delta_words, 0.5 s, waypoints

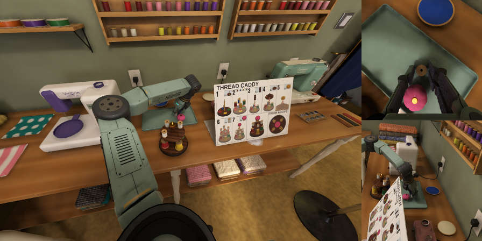R -30 502 612, -34 90 27, 63 0 78, 33. Base. Camera 537, 0 68 73, 100 0 0

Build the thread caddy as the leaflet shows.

R right 0 close 33 B500500500
